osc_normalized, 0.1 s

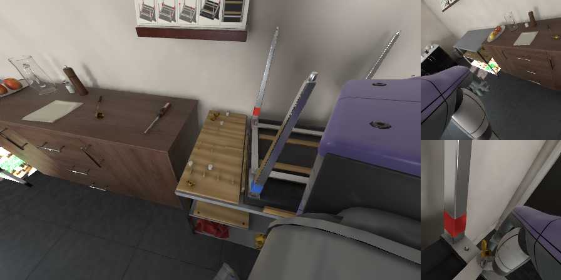R -17 -815 114, 15 -14 -98, -68 -74 0, 5, tips 16 32 125, 16 60 125, 6 44 65, -10 42 59. L 435 408 590, 0 0 -100, -100 0 0, 96, tips 15 12 123, 21 -106 124, 4 -106 125, -13 -107 122. Base. Head -50 45. Camera 150 -62 533, 45 -54 -71, -77 -64 0

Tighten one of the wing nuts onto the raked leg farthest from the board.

[0.000, 0.000, -0.009, 0.000, 0.000, 0.000, 1.00, 0.000, 0.000, 0.000, 0.000, 0.000, 0.000, 0.000, 0.000, 0.000, 0.000, 0.000, 0.000, 0.000, 0.000, 0.000, 0.000, 0.000, 0.000, -1.00, 0.000, 0.000, 0.000, 0.000, 0.000, 0.000, 0.000, 0.000, 0.000, 0.000, 0.000, 0.000, 0.000, 0.000, 0.000, 0.000, 0.000]
